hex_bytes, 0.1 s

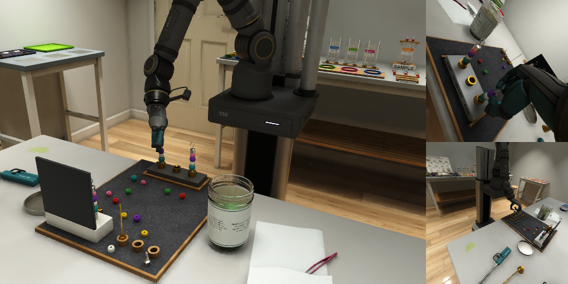R -119 379 808, 0 100 -6, 2 -6 -100, 10, tips 14 23 90, 14 56 92, 5 36 62. Base. Camera 1201, 2 40 92, 100 -4 0

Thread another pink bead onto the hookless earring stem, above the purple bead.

7C784C7DD7EE80A73EDC6800800800800800800800800800800800800
